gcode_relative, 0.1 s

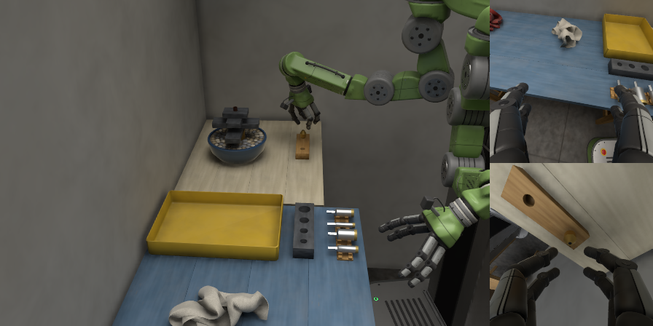R 383 -426 90, -25 -17 -95, 55 -83 0, 39, tips 18 -28 147, 18 27 147, -18 27 146, -18 -27 147. L 329 397 141, 76 -4 -65, -4 -100 1, 126, tips 18 74 147, 18 -74 147, -18 -74 147, -18 74 147. Base. Camera 696 1179 856, -4 -86 -50, -100 7 -4

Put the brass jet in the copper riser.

T1 G91 G1 X0.1 Y0.5 Z-6.3 A0.1 B0.3 C0.0 S37.8
T1 M100 (thumb) 0.0 1.2 -0.4
T1 M100 (index) 0.0 -1.7 -0.5
T1 M100 (ring) 0.0 1.7 0.0
